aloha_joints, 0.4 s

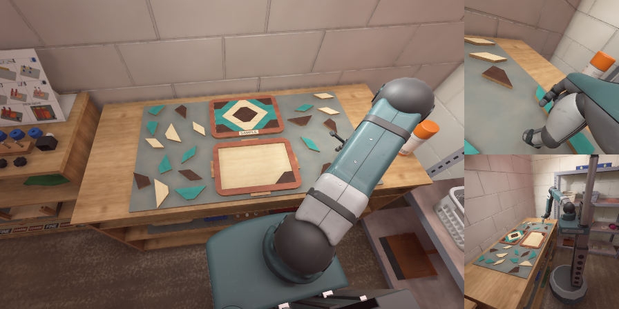R joints 53 58 103 -27 25, 450 -465 92, 32 0 -95, 30 -95 10, 31, tips 15 15 124, 15 79 125, 6 43 75. Torso joints 814. Base. Head -13 57. Camera 8 158 906, 53 -12 -84, -22 -98 0
[0.919, 1.017, 1.802, -0.475, 0.438, 0.32, 0.015, 0.015, 0.124, 0.015, 0.079, 0.125, 0.006, 0.043, 0.075, 0.814, 0.000, 0.000, 0.000, -0.220, 1.001]

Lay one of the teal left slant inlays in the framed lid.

[0.967, 1.131, 1.588, -0.412, 0.701, 0.32, 0.015, 0.015, 0.124, 0.015, 0.078, 0.125, 0.006, 0.044, 0.074, 0.814, 0.000, 0.000, 0.000, -0.219, 1.000]
